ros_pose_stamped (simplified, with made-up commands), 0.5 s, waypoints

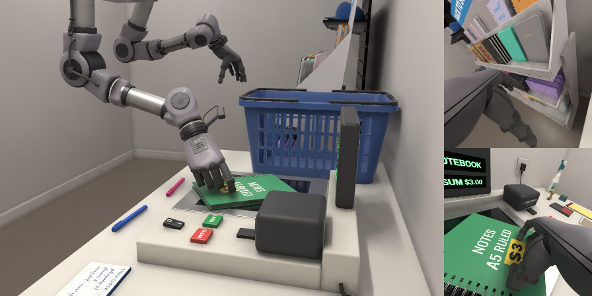R 409 -308 13, 29 19 -94, 48 -88 -2, 31, tips 15 15 109, 24 78 110, 5 43 69, -12 41 60, -27 38 55. L 244 372 208, 3 -1 -100, -54 -84 -1, 96, tips 15 12 123, 26 -105 124, 5 -106 125, -16 -106 122, -40 -102 103. Base. Camera 644 -1154 329, -27 93 -24, 96 28 0
right_pose: {position: {x: 0.4089, y: -0.3083, z: 0.0135}, orientation: {x: -0.954, y: -0.241, z: -0.167, w: 0.055}}
right_gripper: {position: 0.0309}
right_thumb: {thumb_x: 0.0154, thumb_y: 0.0147, thumb_z: 0.1092}
right_index: {index_x: 0.0237, index_y: 0.0779, index_z: 0.1099}
right_middle: {middle_x: 0.0050, middle_y: 0.0434, middle_z: 0.0685}
right_ring: {ring_x: -0.0115, ring_y: 0.0413, ring_z: 0.0604}
right_little: {little_x: -0.0273, little_y: 0.0383, little_z: 0.0554}
left_pose: {position: {x: 0.2440, y: 0.3715, z: 0.2084}, orientation: {x: -0.959, y: 0.283, z: -0.013, w: 0.001}}
left_gripper: {position: 0.0960}
left_thumb: {thumb_x: 0.0150, thumb_y: 0.0120, thumb_z: 0.1231}
left_index: {index_x: 0.0259, index_y: -0.1054, index_z: 0.1244}
left_middle: {middle_x: 0.0050, middle_y: -0.1062, middle_z: 0.1253}
left_ring: {ring_x: -0.0161, ring_y: -0.1064, ring_z: 0.1217}
left_little: {little_x: -0.0397, little_y: -0.1020, little_z: 0.1032}
base: {forward: 0.0000, left: 0.0000, turn_left: 0.000}

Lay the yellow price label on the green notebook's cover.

right_pose: {position: {x: 0.4089, y: -0.3083, z: 0.0175}, orientation: {x: -0.954, y: -0.242, z: -0.168, w: 0.054}}
right_gripper: {position: 0.0296}
right_thumb: {thumb_x: 0.0152, thumb_y: 0.0152, thumb_z: 0.1098}
right_index: {index_x: 0.0237, index_y: 0.0772, index_z: 0.1104}
right_middle: {middle_x: 0.0050, middle_y: 0.0434, middle_z: 0.0690}
right_ring: {ring_x: -0.0114, ring_y: 0.0413, ring_z: 0.0603}
right_little: {little_x: -0.0270, little_y: 0.0384, little_z: 0.0554}
left_pose: {position: {x: 0.2439, y: 0.3716, z: 0.2087}, orientation: {x: -0.959, y: 0.283, z: -0.013, w: 0.001}}
